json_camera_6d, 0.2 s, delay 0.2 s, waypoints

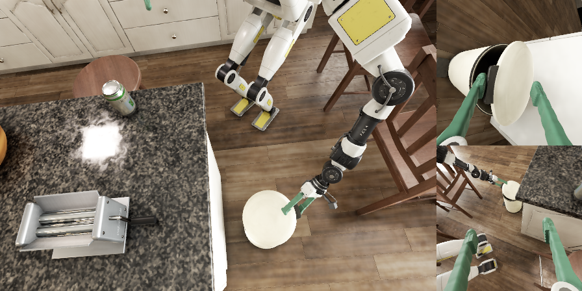R -165 -483 783, 44 81 37, -83 53 -17, 124. L 327 283 1057, -45 73 51, -82 -12 -56, 85. Camera 1566, -11 -43 -90
{"right": {"position": [-0.165, -0.483, 0.783], "rotation": [0.337, 0.235, -0.912, -0.831, 0.530, -0.171], "gripper": 0.124}, "left": {"position": [0.327, 0.283, 1.057], "rotation": [0.348, 0.671, -0.655, -0.821, -0.120, -0.559], "gripper": 0.085}}

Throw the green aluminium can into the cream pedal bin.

{"right": {"position": [-0.166, -0.483, 0.783], "rotation": [0.332, 0.229, -0.915, -0.829, 0.534, -0.166], "gripper": 0.124}, "left": {"position": [0.267, 0.256, 0.981], "rotation": [0.316, 0.696, -0.645, -0.844, -0.105, -0.526], "gripper": 0.034}}
